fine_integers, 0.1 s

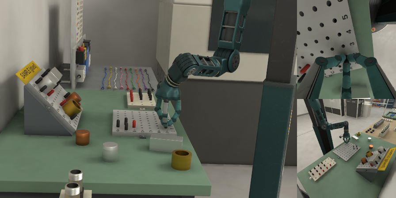R 248 271 40, 0 0 -100, -94 33 0, 6, tips 0 -11 152, 9 5 151, -11 6 151. Base. Camera -238 1686 499, 36 -90 -24, -92 -38 6
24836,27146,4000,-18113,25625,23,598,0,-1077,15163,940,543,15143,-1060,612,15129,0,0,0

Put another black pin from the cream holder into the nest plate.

24836,27152,3593,-18119,25624,19,0,0,271,14430,-772,-464,14031,650,-394,14018,15,-1,-4
